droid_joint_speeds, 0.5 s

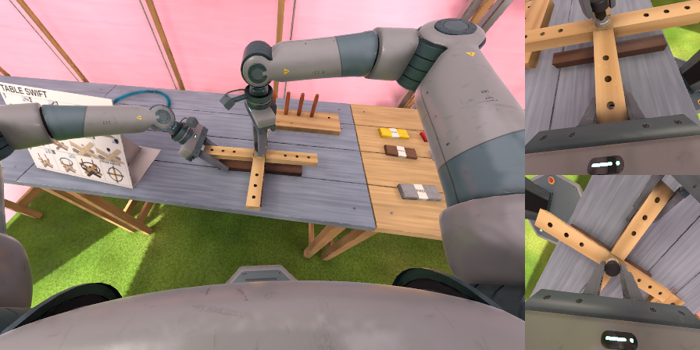R joints 96 18 -96 105 -86 84 -21, 544 -9 126, 0 0 -100, 96 30 0, 34. L joints 87 47 -110 102 -59 42 -64, 563 122 22, -9 -64 -76, -99 14 0, 40. Torso joints 665. Base. Camera 127 -2 578, 56 -2 -83, -4 -100 0

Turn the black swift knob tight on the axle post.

[0.04, -0.01, -0.05, 0.00, 0.03, -0.04, 1.95, 1.00, 0.00, 0.00, 0.00, 0.00, 0.00, 0.00, 0.00, 1.00, 0.000, 0.000, 0.000, 0.000]
